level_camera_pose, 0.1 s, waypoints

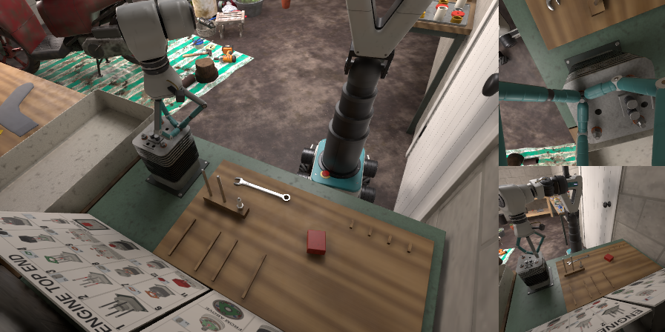R -223 517 535, 0 100 0, -98 0 -19, 8, tips 0 -8 165, 11 5 168, -8 6 166. Base. Camera 662, -6 78 62, 100 7 0
R444629384500600500402500481008t500500500i500500500m500500500 B500500500

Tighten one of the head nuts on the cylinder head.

R444630384501600500401501488000t500511494i483492489m516489490
